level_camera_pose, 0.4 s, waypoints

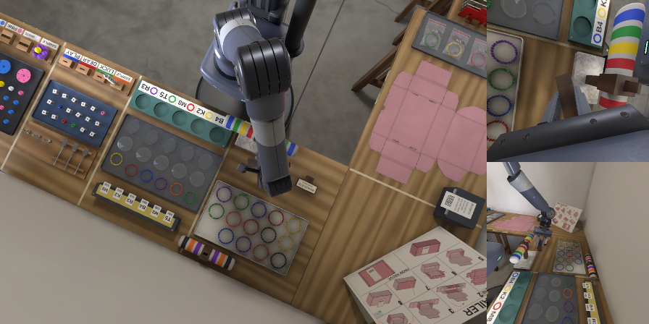R 47 983 65, -18 94 29, -4 -30 95, 27. Base. Camera 1108, -1 100 7, 100 1 0
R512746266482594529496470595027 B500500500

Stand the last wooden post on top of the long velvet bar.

R512734272506591541462464585000
